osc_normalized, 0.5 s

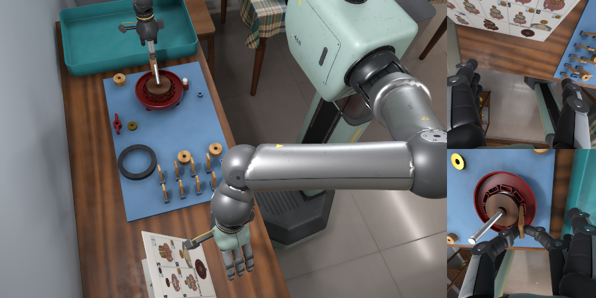R 476 -425 171, 3 15 -99, -15 -98 -15, 3, tips 0 -11 144, 23 78 145, 0 10 146, -23 78 145. L 532 358 347, 0 0 -100, 0 -100 0, 126, tips 0 76 145, 23 -74 147, 0 -74 147, -23 -74 147. Base. Camera 664 555 1183, -23 -44 -87, -91 40 4

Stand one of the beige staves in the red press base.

[-0.001, 0.010, -0.092, 0.001, 0.000, -0.009, 1.00, 0.000, 0.000, 0.000, 0.000, 0.000, 0.000, 0.000, 0.000, 0.000, 0.000, 0.000, 0.000, 0.000, 0.000, 0.000, 0.000, 0.000, 0.000, -1.00, 0.000, 0.000, 0.000, 0.000, 0.000, 0.000, 0.000, 0.000, 0.000, 0.000, 0.000, 0.000, 0.000, 0.000, 0.000]
